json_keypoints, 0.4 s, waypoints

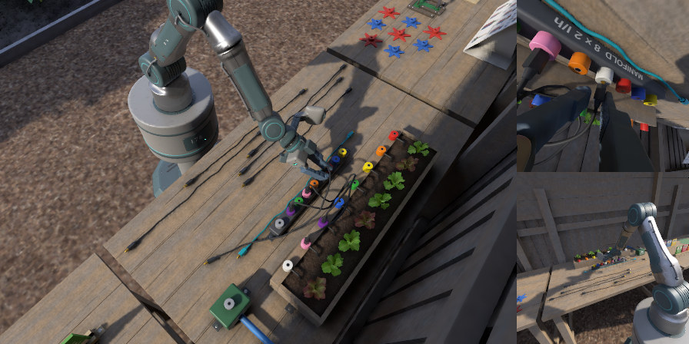R 689 158 77, 67 39 -64, -48 88 3, 20. Base. Camera 944 -373 987, -38 34 -86, 68 73 -1
{"arm": {"points": [609.0, 111.3, 153.0, 698.9, 139.9, 76.0, 679.5, 175.4, 77.2]}, "base": [0.0, 0.0, 0.000]}

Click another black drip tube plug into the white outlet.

{"arm": {"points": [609.5, 110.9, 152.5, 694.6, 148.2, 75.9, 684.8, 166.2, 76.5]}}
